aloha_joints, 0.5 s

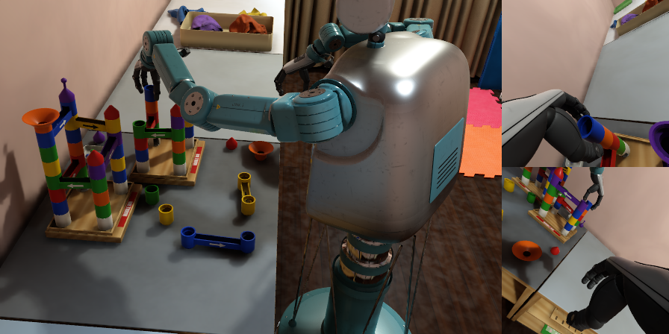R joints 69 73 -68 127 62 -55 28, 460 -251 899, 0 0 -100, 87 50 0, 57, tips 15 11 124, 21 82 126, 4 83 126. L joints 80 8 -38 50 34 -73 14, 726 131 947, -1 -5 -100, -98 18 0, 52, tips 15 -12 124, 22 -80 126, 3 -79 125. Torso joints 255. Base. Camera -381 1066 1663, 50 -66 -57, -78 -63 4
[1.391, 0.135, -0.656, 0.870, 0.596, -1.266, 0.245, 0.55, 0.015, -0.012, 0.124, 0.022, -0.080, 0.126, 0.003, -0.079, 0.125, 1.211, 1.269, -1.195, 2.218, 1.078, -0.968, 0.495, 0.59, 0.015, 0.011, 0.124, 0.021, 0.082, 0.126, 0.004, 0.083, 0.126, 0.255, 0.000, 0.000, 0.000]

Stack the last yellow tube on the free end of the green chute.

[1.351, 0.294, -0.592, 1.184, 0.653, -1.477, 0.272, 0.60, 0.015, -0.011, 0.124, 0.021, -0.083, 0.125, 0.004, -0.083, 0.125, 1.211, 1.269, -1.196, 2.218, 1.077, -0.967, 0.495, 0.60, 0.015, 0.010, 0.124, 0.021, 0.082, 0.126, 0.004, 0.083, 0.126, 0.255, 0.000, 0.000, 0.000]
